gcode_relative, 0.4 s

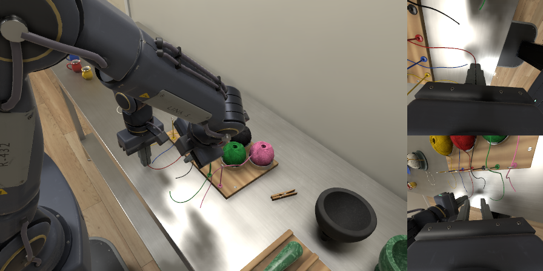R 422 -170 136, 2 51 -86, -3 -86 -51, 24. L 376 -45 29, -1 0 -100, -100 -2 1, 1. Camera 158 -535 609, 48 55 -68, 77 -64 3

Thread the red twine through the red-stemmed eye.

T1 G91 G1 X10.1 Y8.4 Z-1.0 A2.5 B-1.1 C-1.1 S24.3
T2 G91 G1 X25.1 Y-8.9 Z42.3 A0.6 B5.2 C30.3 S3.2
